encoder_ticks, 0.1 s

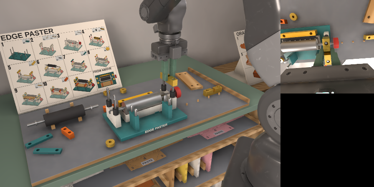R joints 25 33 98 0 49 8, 430 -240 958, 1 0 -100, -54 -84 0, 18. Torso joints 486. Base. Camera 122 483 1319, 44 -76 -48, -87 -49 -4
2327,2424,3157,2049,2606,2143,18,486,0,0,2048

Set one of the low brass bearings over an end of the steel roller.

2326,2440,3163,2049,2584,2144,0,486,0,0,2048
